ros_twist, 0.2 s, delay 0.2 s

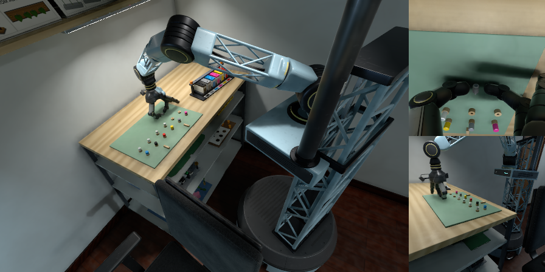R 746 335 832, -13 -5 -99, 35 -94 0, 27, tips 0 -26 158, 30 125 157, 0 24 160, -30 125 157. Base. Camera -237 684 1606, 60 -38 -70, -61 -79 -9

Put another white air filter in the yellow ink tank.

twist: {linear: {x: 0.000, y: 0.000, z: 0.000}, angular: {x: 0.00, y: 0.00, z: 0.00}}
gripper: {position: 0.016}
thumb: {thumb_x: 0.000, thumb_y: 0.005, thumb_z: -0.006}
index: {index_x: 0.000, index_y: -0.026, index_z: 0.014}
middle: {middle_x: 0.000, middle_y: -0.007, middle_z: -0.006}
ring: {ring_x: 0.000, ring_y: -0.014, ring_z: 0.009}
cmd_vel: {linear: {x: 0.000, y: 0.000}, angular: {z: 0.00}}
